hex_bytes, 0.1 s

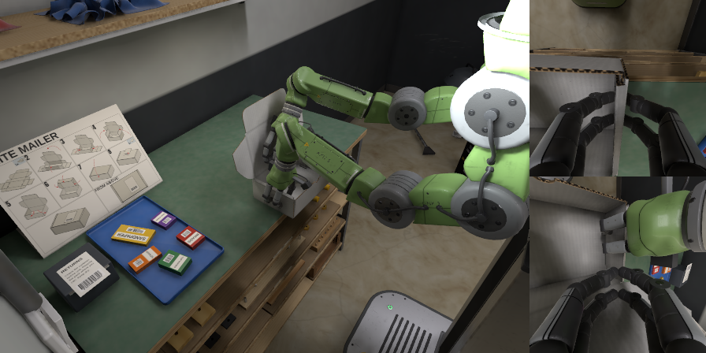R 6 591 819, -37 81 -45, -47 -58 -67, 0, tips 19 -6 147, 18 8 147, -18 7 147, -18 -7 147. L 16 686 739, -15 98 9, -61 -1 -79, 3, tips 18 10 143, 18 -9 143, -18 -10 144, -18 9 143. Base. Camera 727, -2 62 78, 100 4 0

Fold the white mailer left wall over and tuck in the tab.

7F185D8DB7B98117F8FFF80086B7D08007607B88007667B680089A7B6800800800800800800FFF80081980B8007E68198007E681A800826819800800800
